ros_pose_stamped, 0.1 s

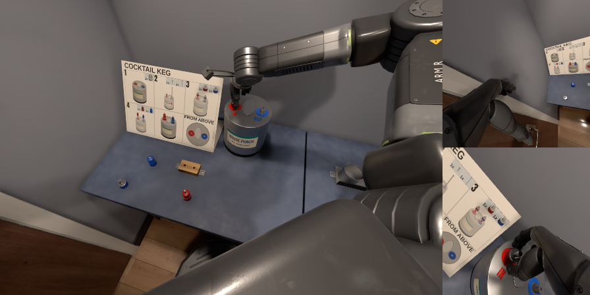R 517 -284 214, -1 -2 -100, 92 -39 0, 38, tips 15 20 125, 23 73 125, 6 73 125, -10 40 64, -22 40 59. L 344 354 612, 0 0 -100, -100 0 0, 96, tips 15 12 123, 21 -106 124, 4 -106 125, -13 -107 122, -28 -104 102. Base. Head -23 54. Camera 58 -28 660, 53 -23 -81, -40 -92 0
right_pose: {position: {x: 0.5166, y: -0.2840, z: 0.2140}, orientation: {x: 0.833, y: 0.553, z: -0.008, w: 0.005}}
right_gripper: {position: 0.0379}
right_thumb: {thumb_x: 0.0148, thumb_y: 0.0204, thumb_z: 0.1245}
right_index: {index_x: 0.0235, index_y: 0.0732, index_z: 0.1253}
right_middle: {middle_x: 0.0061, middle_y: 0.0732, middle_z: 0.1254}
right_ring: {ring_x: -0.0102, ring_y: 0.0403, ring_z: 0.0641}
right_little: {little_x: -0.0218, little_y: 0.0397, little_z: 0.0588}
left_pose: {position: {x: 0.3437, y: 0.3539, z: 0.6116}, orientation: {x: 0.707, y: -0.707, z: -0.002, w: 0.000}}
left_gripper: {position: 0.0960}
left_thumb: {thumb_x: 0.0150, thumb_y: 0.0120, thumb_z: 0.1231}
left_index: {index_x: 0.0211, index_y: -0.1057, index_z: 0.1242}
left_middle: {middle_x: 0.0040, middle_y: -0.1062, middle_z: 0.1253}
left_ring: {ring_x: -0.0126, ring_y: -0.1069, ring_z: 0.1215}
left_little: {little_x: -0.0282, little_y: -0.1044, little_z: 0.1022}
base: {forward: 0.0000, left: 0.0000, turn_left: 0.000}
head: {pan: -0.408, tilt: 0.950}

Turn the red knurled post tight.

right_pose: {position: {x: 0.5164, y: -0.2851, z: 0.2143}, orientation: {x: 0.703, y: 0.711, z: -0.004, w: 0.004}}
right_gripper: {position: 0.0378}
right_thumb: {thumb_x: 0.0149, thumb_y: 0.0205, thumb_z: 0.1246}
right_index: {index_x: 0.0232, index_y: 0.0735, index_z: 0.1253}
right_middle: {middle_x: 0.0061, middle_y: 0.0737, middle_z: 0.1254}
right_ring: {ring_x: -0.0102, ring_y: 0.0403, ring_z: 0.0661}
right_little: {little_x: -0.0208, little_y: 0.0387, little_z: 0.0598}
left_pose: {position: {x: 0.3431, y: 0.3531, z: 0.6120}, orientation: {x: 0.707, y: -0.707, z: -0.001, w: 0.000}}
base: {forward: -0.0002, left: 0.0001, turn_left: 0.000}
